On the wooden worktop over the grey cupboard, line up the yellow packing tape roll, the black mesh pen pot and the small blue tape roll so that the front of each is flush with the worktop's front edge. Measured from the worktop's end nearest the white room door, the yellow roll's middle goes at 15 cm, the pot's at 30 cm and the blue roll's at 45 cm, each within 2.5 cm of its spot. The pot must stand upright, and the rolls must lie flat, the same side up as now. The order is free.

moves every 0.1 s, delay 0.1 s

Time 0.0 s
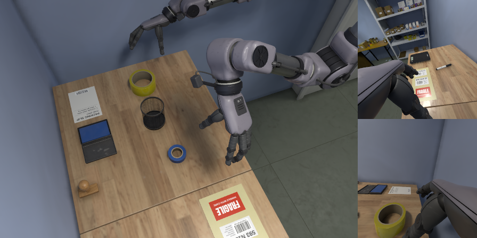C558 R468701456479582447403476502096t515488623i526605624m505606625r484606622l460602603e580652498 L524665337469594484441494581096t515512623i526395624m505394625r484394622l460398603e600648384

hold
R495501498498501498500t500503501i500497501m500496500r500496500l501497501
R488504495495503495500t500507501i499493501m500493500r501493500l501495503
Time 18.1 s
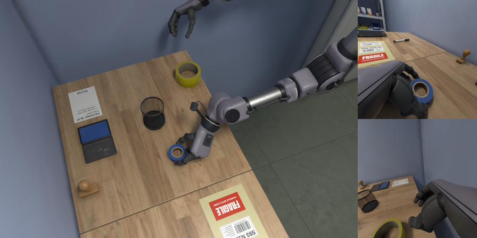C558 R500696471487574434401497516033t515522624i523571625m505571625r487571622l467572609e610661521 L499727359432574502495493600035t514488624i524419626m505456567r489460560l473462555e608666396

L529483512500503500500t504477497m500500497r500499498l500499498
L542488517500506500500
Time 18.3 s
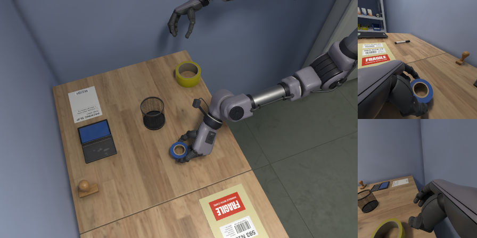C558 R500696471487574434401497516033t515522624i523571625m505571625r487571622l467572609e610661521 L502723360432574502495493600035t514488624i524419626m505456565r488459558l473462553e612666398

L548495521500508501500
L550498521500508501500m500499499r500499499l500499499
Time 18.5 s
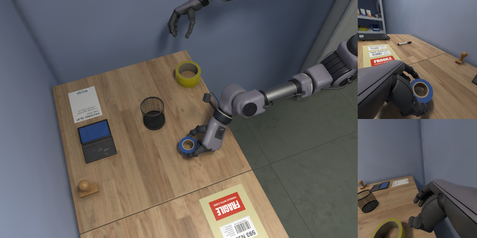C558 R500696471487574434401497515033t515522624i523571625m505571625r487571622l467572609e610661521 L511720364433574505499493600035t514488624i524419626m505456564r488459557l473461552e623667402

L550501521500508500500
L547505520500507500500
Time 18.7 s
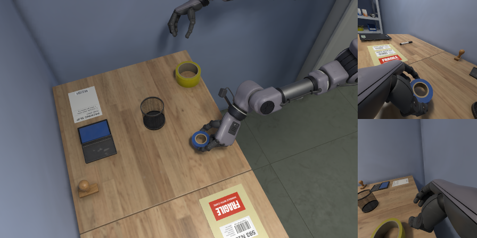C558 R500696471487574434401497515033t515522624i523571625m505571625r487571622l467572609e610661521 L522720369433574509505493600035t514488624i524419626m505456563r488459556l473461552e635667405

L537512516500505501500
L526517511
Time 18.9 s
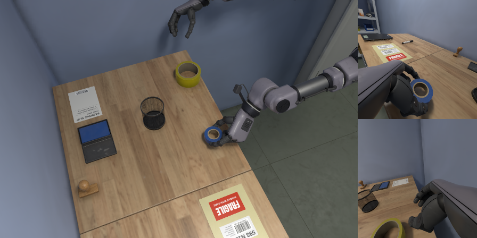C558 R500696471487574434401497515033t515522624i523571625m505571625r487571622l467572609e610661521 L532720373434574512511493599036t514488624i524419626m505456563r488458556l472460551e646665408

L514515506500501500500
L506511503
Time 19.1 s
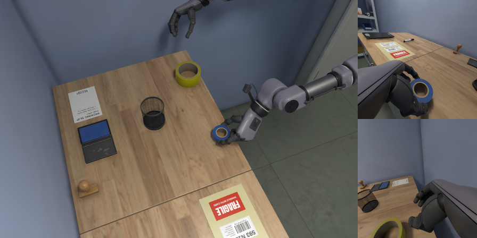C558 R500696471487574434401497515033t515522624i523571625m505571625r487571622l467572609e610661521 L538724376433573514513493599036t514488624i524419626m505456563r488458556l472460551e651663409

L502506501
hold
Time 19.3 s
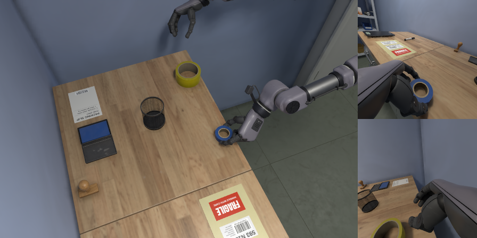C558 R500696471487574434401497516033t515522624i523571625m505571625r487571622l467572609e610661521 L540727377434574514513493599036t514488624i524419626m505456563r488458556l472460551e652663410

L500500500t505477497r500499500l500499499
hold
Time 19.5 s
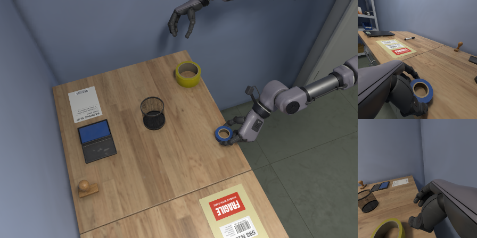C558 R500696471487574434401497516033t515522624i523571625m505571625r487571622l467572609e610661521 L540727377434574514513493599036t514488624i524419626m505456563r488458556l472460551e652663410

R499500500499501500500t500498500i500502500m500502500r500502500l500502500 Lt503483498i498517497
R496499498498504501500t500495500i501505500m500505500r499506500l499505500 Lt500494500i499506500l500501501
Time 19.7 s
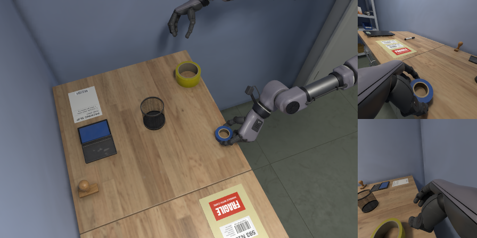C558 R500696471487574434401497516033t515522624i523571625m505571625r487571622l467572609e610661521 L540727377434574514513493599036t515488624i524419626m505456563r488457556l472460551e652663410

R493497496496508502500t500492500i501508500m500509500r499509500l498508500 Lt499500500i500499500r500501500
R490496493494512504500t500489500i501510500m500511500r499510500l498510500 Lt499501500
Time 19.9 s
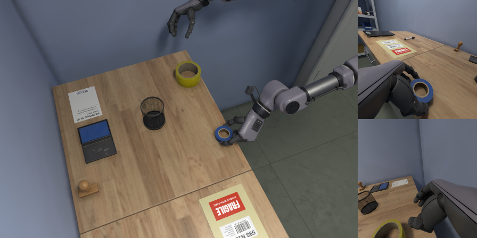C558 R500696471486573433402497517035t515522624i523572625m505572625r487572622l467573609e610662520 L540727377434574514513493599036t515488624i524419626m505456563r488457556l472459551e651663410

R487495491492514505500t500488500i501511500m500511500r499511500l498511500
R484494488492515506500t500488500i501511500m500511500r499511500l498509499 Lt500501500i500499500
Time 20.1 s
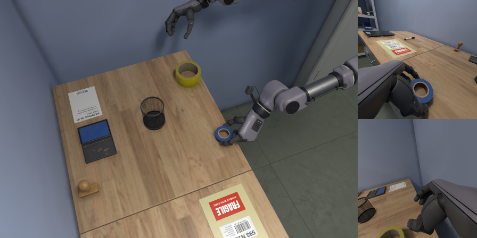C558 R497694469477569431404495527049t515515624i523579625m505579625r486579622l465580610e611663514 L540727377434574514513493599038t514490625i524417626m505456563r488458556l472460552e651663410

R480493486492515508500t500488500i501511500m500511500r499511500l499507499 Lt500503500i500498500
R476492482493512511500t500489500i501511500m500511500r499511500l498507498 Lt501507500i501493500m500501503r500501503l500501502
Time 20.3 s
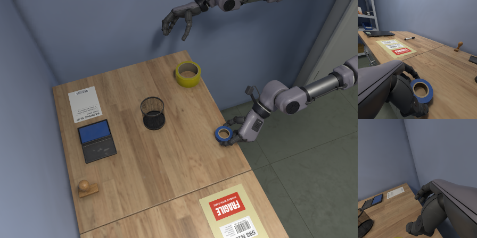C558 R493693467467564430408493538063t515508624i524586626m505586625r486586622l464587609e612664506 L540727377434574514513493599039t514490624i524417626m505456563r488458556l472460552e651663410

R473491478495508513500t500489500i501511500m500511500r499511500l498509497 L501499500t501509500i501491500m500500506r500501505l500501504
R473491473498501514500t500490499i501511499m500511500r499510500l498509496 L504495499t501509500i501491500m500500507r500502508l500502505
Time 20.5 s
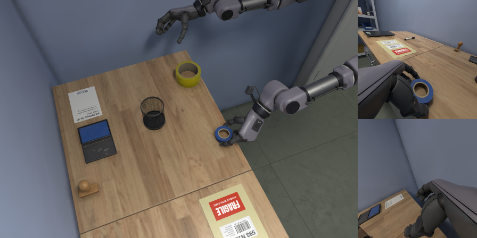C558 R489692464458558430411490545074t515502624i525591626m505591625r485591622l463590609e611665498 L540727377434574514513493599041t514492625i524416626m505456563r488458556l472460552e651663410

R474492472501496515500t500493499r499507500 L509490497m500500506r500501506l500501505
R481495478503494512500i500503500e475505505 L513486497m500500505r500501505l500501504
